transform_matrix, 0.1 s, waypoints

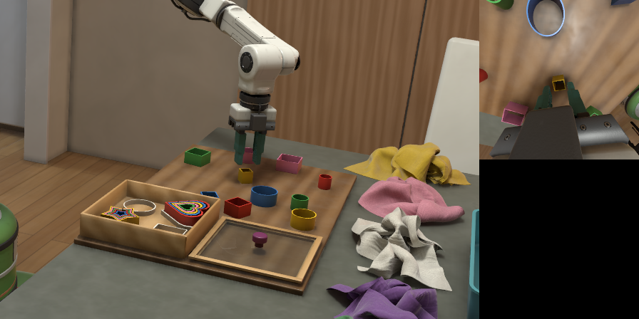R 730 126 70, 0 0 -100, -71 -70 0, 33. Base. Camera 1384 -1466 643, -37 87 -32, 90 42 11
matrix: 0.702 -0.712 -0.001 0.730 -0.712 -0.702 -0.003 0.126 0.001 0.003 -1.000 0.070; gripper: 0.033
base: 0.000 0.000 0.000

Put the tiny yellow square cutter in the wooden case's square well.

matrix: 0.695 -0.719 0.002 0.730 -0.719 -0.695 0.002 0.126 0.000 -0.003 -1.000 0.050
